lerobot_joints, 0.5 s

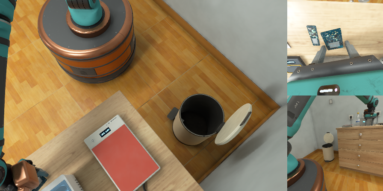R joints 42 33 78 9 64 -61, 758 -593 734, 17 4 -99, -25 97 0, 62. Camera 973 -307 1491, -29 22 -93, 63 78 -1
{"j1.pos": 42.4, "j2.pos": 33.0, "j3.pos": 78.0, "j4.pos": 9.3, "j5.pos": 63.5, "j6.pos": -60.7, "grip.pos": 56}

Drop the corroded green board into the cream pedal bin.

{"j1.pos": 42.4, "j2.pos": 32.6, "j3.pos": 76.9, "j4.pos": 9.1, "j5.pos": 65.2, "j6.pos": -60.4, "grip.pos": 39}
